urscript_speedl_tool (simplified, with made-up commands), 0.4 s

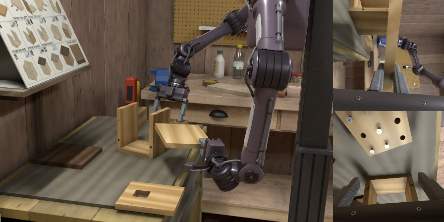R 14 489 1741, -25 87 -43, 87 0 -50, 110. L 125 474 1365, -24 -10 97, 12 -99 -7, 15. Base. Camera 595, 1 26 97, 100 -2 0

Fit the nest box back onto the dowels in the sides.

right: speedl(in_tool([-0.001, -0.001, 0.001, 0.00, 0.00, 0.00]), a=5)
right: rq_move(0)
left: speedl(in_tool([0.032, 0.123, 0.151, -0.07, -0.70, 0.29]), a=5)
left: rq_move(255)
set_base([0.000, 0.000, 0.000])
